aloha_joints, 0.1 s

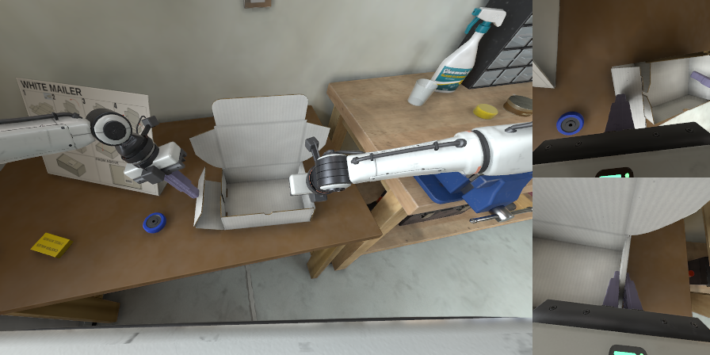R joints 84 33 -115 107 46 -61 87, 499 -127 30, 44 3 -90, 9 -100 2, 9. L joints 87 53 -107 97 101 -55 43, 472 197 73, 3 -35 -94, 8 -93 35, 0. Torso joints 391. Base. Head -1 53. Camera 143 -2 571, 60 -1 -80, -2 -100 0
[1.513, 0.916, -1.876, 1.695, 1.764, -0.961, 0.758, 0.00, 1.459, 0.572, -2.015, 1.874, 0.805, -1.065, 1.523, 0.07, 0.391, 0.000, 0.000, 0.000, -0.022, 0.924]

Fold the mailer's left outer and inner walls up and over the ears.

[1.615, 0.761, -1.896, 1.717, 1.680, -1.096, 0.995, 0.00, 1.454, 0.550, -2.020, 1.856, 0.817, -1.076, 1.517, 0.00, 0.390, 0.000, 0.000, 0.000, -0.022, 0.924]
